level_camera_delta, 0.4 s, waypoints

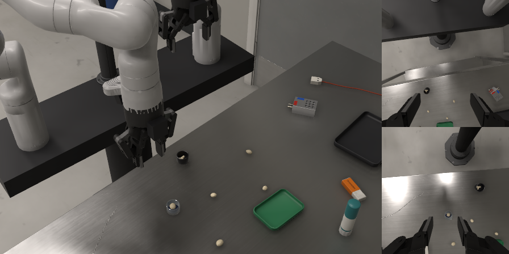R -102 708 685, 0 100 0, 79 0 62, 46. L -18 614 956, 0 100 0, 85 0 52, 85. Camera 855, -2 68 73, 100 2 0

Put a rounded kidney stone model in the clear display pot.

R490496508500500500538 L500500500
